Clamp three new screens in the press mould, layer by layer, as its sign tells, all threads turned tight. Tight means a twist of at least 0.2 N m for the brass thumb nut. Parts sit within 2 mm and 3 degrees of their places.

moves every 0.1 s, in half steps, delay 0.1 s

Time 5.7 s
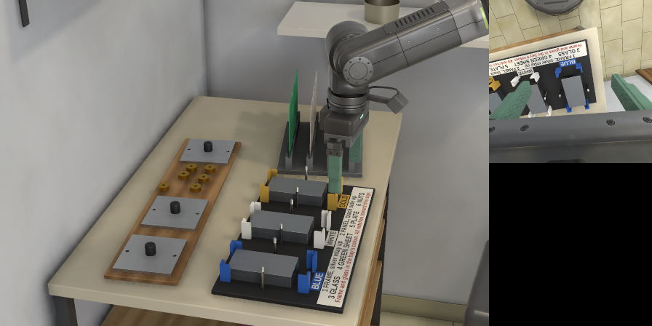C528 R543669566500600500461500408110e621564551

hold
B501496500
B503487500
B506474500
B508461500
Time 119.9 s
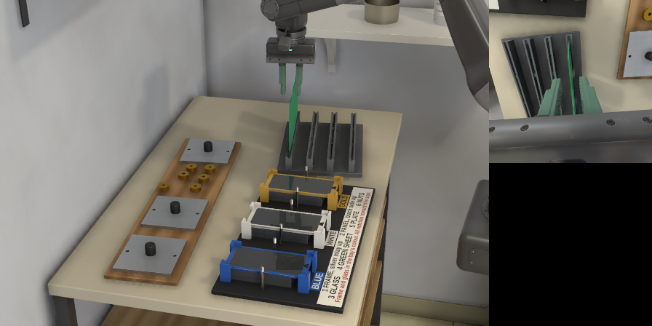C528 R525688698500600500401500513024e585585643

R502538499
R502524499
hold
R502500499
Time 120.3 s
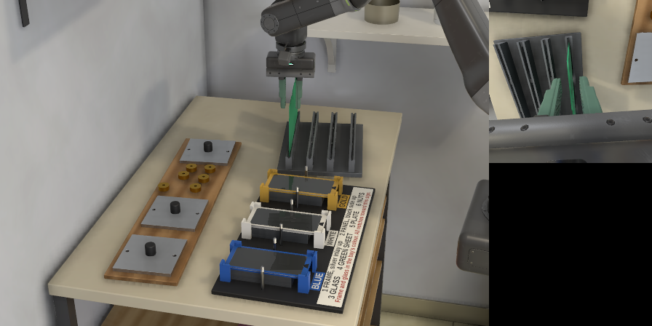C528 R525695698500600500401500513024e582587644

R502498499500500500476
hold
hold
hold
hold
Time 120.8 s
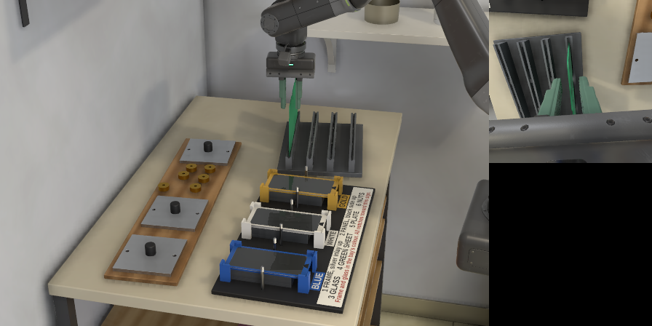C528 R525695698500600500401500513013e582587645

hold
hold
hold
R502486499
R500468497
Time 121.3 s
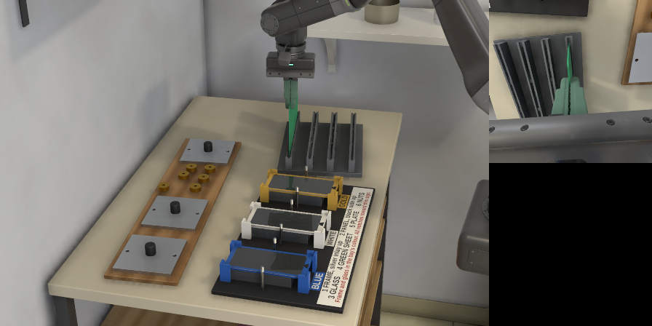C528 R525695698500600500401500513001e582587645

R502444496
R501426492
R498426476
R497438456
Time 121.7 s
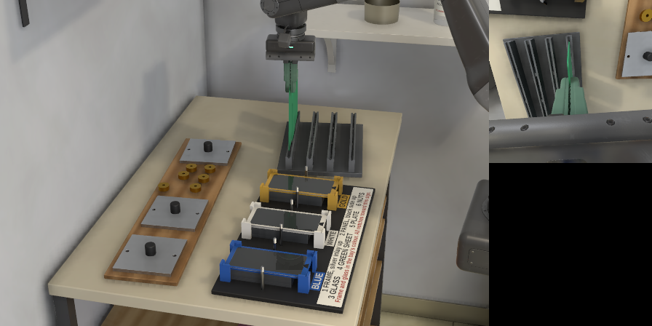C528 R525682697500600500401500513001e586584642

R496462430501500504500
R495486410502502509500
R494502400504504515500
R496512396506504519500
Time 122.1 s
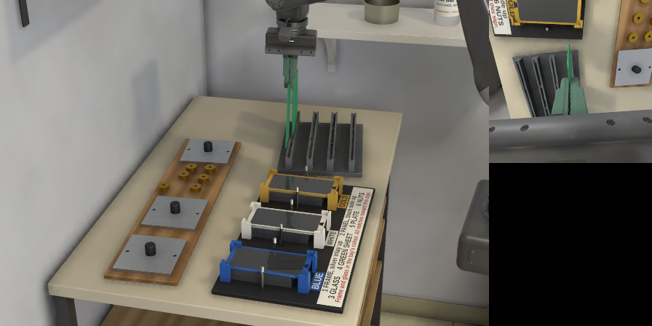C528 R523676681495600501401495514001e592578633

R497516395507504523500
R497518395504502526500
R497518395501502526500
R499518396499502527500
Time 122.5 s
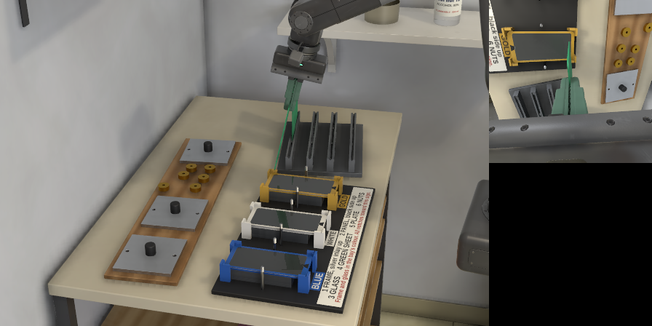C528 R522680658478597506404477516001e602571621

R499518393498500528500
R499520393495498528500
R499520393492496528500
R497520395489494527500
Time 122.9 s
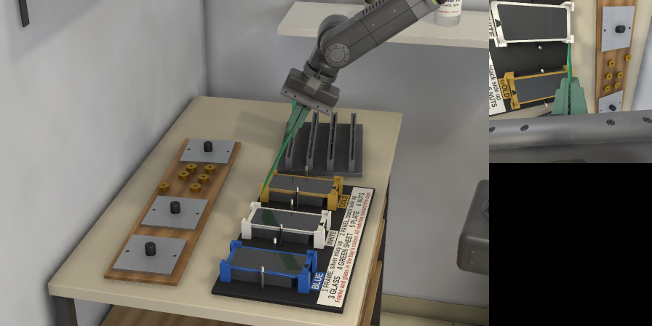C528 R521685635458591504411458516001e609568612

R496520396489490527500
R496520399491486526500
R498520408495480525500
R498518418501476523500
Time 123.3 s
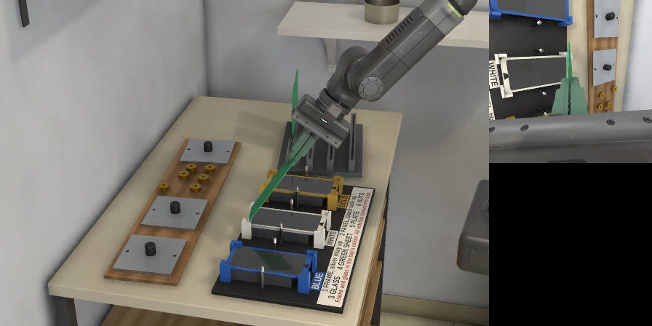C528 R521689613441581493419442512001e610568607

R497514429505476522500
R497512434508478522500
R497512437505490522500
R498512442502502521500
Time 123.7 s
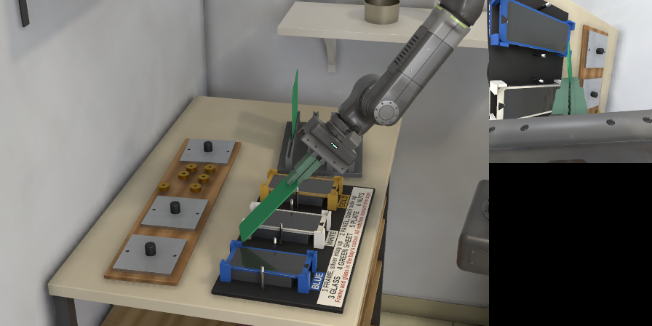C528 R520693598430570486430429497001e606569601

R497510447500514518500
R500508453500522516500
R499508456502528512500
R499506459504532507500
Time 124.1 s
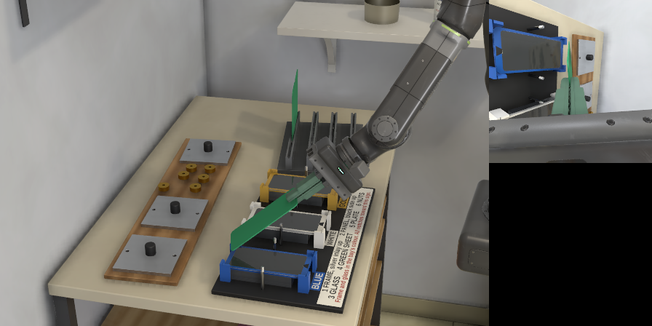C528 R519695586420560496440420504001e601572593

R500506463505532503500
R501506467506530498500
R501504476505522496500
R503502485503512497500
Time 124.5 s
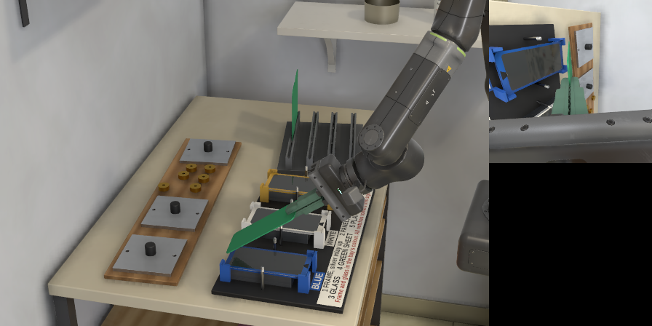C528 R519696578421558518443419514001e599575586

R503500495500506500500
hold
hold
hold
hold
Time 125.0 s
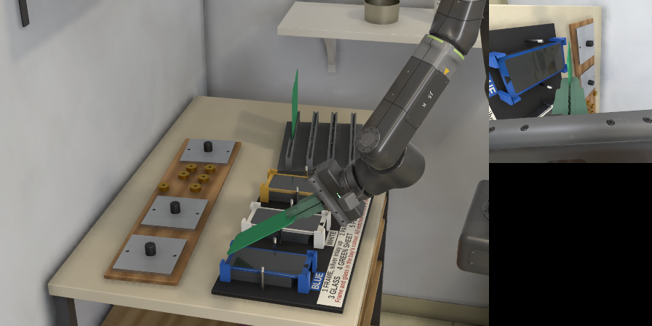C528 R519696577422559521443419515001e598575584

R501498504
hold
hold
hold
R500514503
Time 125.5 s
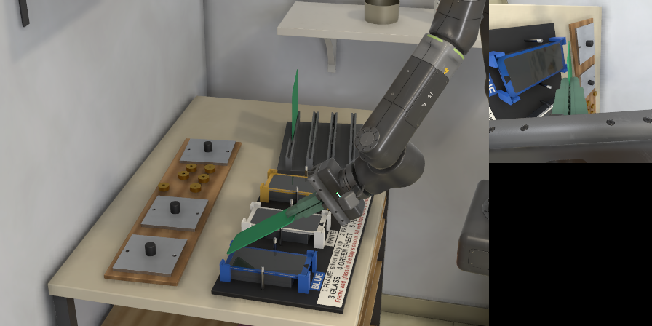C528 R519696577422559521443419515001e598575584

R498528504
R498528504
R500518503500498500519
R501508502
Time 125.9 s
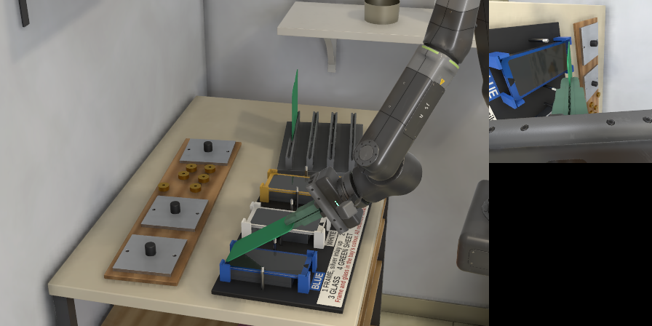C528 R518701577422559521443419515001e594578581

hold
R501500502
hold
hold
